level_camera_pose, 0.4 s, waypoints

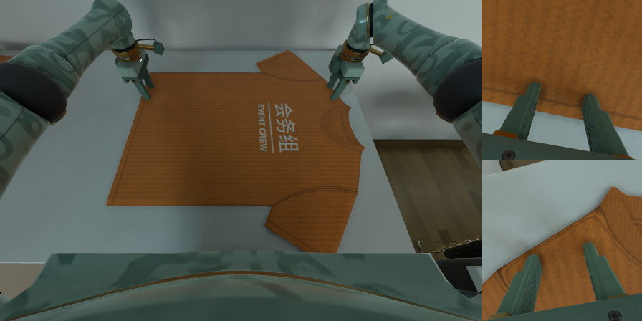R 310 452 496, 0 100 0, 1 0 -100, 45. L -314 455 501, -1 100 -1, 0 -1 -100, 45. Base. Head 0 63. Camera 473, 0 89 45, 100 0 0
R577613374500600500501500400045 L422614375499600499500499400045 B500500500 E500500

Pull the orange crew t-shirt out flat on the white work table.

R577614374 L422615375
